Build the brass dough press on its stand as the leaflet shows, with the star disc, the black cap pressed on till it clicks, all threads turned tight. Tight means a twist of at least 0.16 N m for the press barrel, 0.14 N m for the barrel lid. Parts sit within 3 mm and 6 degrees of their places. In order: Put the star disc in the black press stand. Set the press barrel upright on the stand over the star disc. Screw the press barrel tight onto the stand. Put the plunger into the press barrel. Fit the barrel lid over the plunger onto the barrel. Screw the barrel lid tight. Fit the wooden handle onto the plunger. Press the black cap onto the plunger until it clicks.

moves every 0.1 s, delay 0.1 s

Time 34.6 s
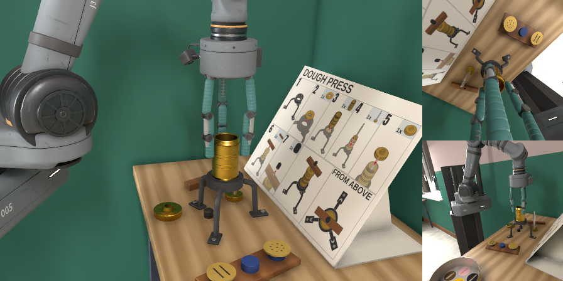C520 R509567437500600500536500407062e467467403

R500500500500448500500
R500500500500448500500
R500500500500447500500
R500500500500447500500
R500500500500448500500
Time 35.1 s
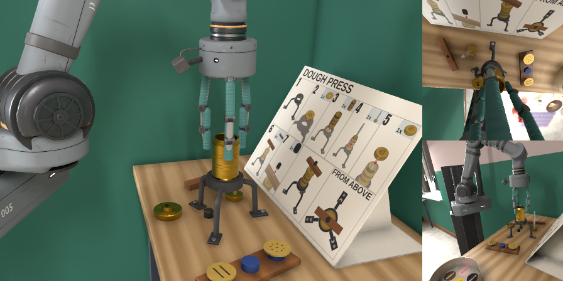C520 R509567437501600500598499478062e468468402

R500500500500448500500
R500500500500447500500
R500500500499447500500
R500500500499447500500
R500500500500447500500
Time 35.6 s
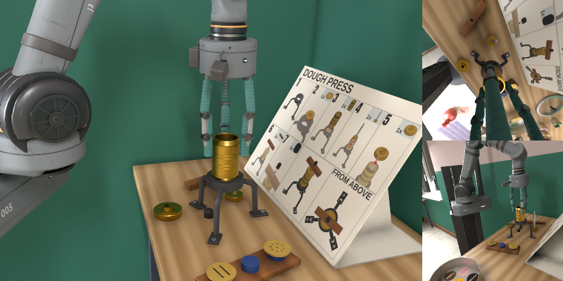C520 R509567437500600500573500569062e468469401

R500500500500448500500
R500500500500453500500
R500500500500461500500
R500500500500474500500
hold
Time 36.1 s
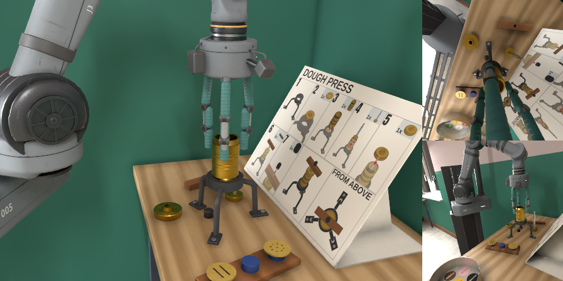C520 R509567437500600500498500600062e468469401

hold
R500500500500500500482
hold
hold
hold
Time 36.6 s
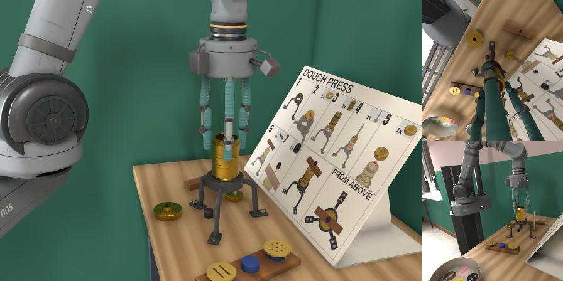C520 R509567437500600500492500600053e468469401

hold
hold
hold
hold
R500500501500515500500
R500500501500530500500
